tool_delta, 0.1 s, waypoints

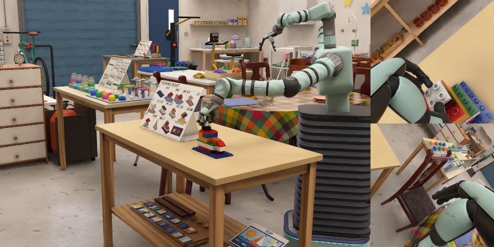R 504 129 2771, 0 100 0, -80 0 60, 81, tips 13 -10 103, 18 89 104, 3 90 105. L 97 443 2028, 1 98 20, 83 -13 55, 17, tips 14 -17 91, 14 -57 92, 5 -37 55. Base. Camera 563, 0 21 98, 100 0 0

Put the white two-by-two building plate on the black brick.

R500500500500501500500t500500500i500500500 L499500503501498500497t500498499i500503499m500500500 B500500500
